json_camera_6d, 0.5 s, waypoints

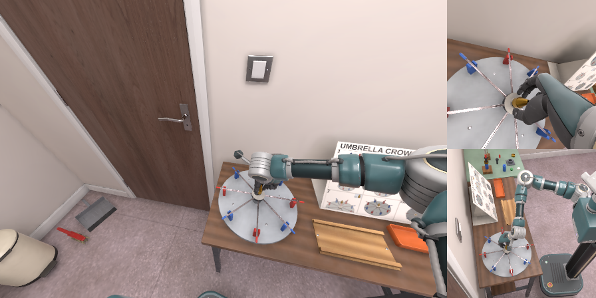R 152 168 625, -12 81 57, 71 -34 62, 31, tips 15 24 124, 23 70 125, 6 70 125, -10 41 63, -22 39 57. Base. Camera 639, 0 -74 -67
{"arm": {"position": [0.152, 0.168, 0.625], "rotation": [-0.695, -0.480, 0.535, 0.709, -0.336, 0.619], "gripper": 0.031, "thumb": [0.015, 0.024, 0.124], "index": [0.023, 0.070, 0.125], "middle": [0.006, 0.070, 0.125], "ring": [-0.010, 0.041, 0.063], "little": [-0.022, 0.039, 0.057]}, "base": [0.000, 0.000, 0.000]}

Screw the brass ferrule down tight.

{"arm": {"position": [0.152, 0.167, 0.625], "rotation": [-0.963, 0.191, -0.192, -0.262, -0.474, 0.841], "gripper": 0.031, "thumb": [0.015, 0.023, 0.124], "index": [0.023, 0.070, 0.126], "middle": [0.006, 0.070, 0.125], "ring": [-0.010, 0.040, 0.065], "little": [-0.022, 0.039, 0.059]}, "base": [0.000, 0.000, 0.000]}
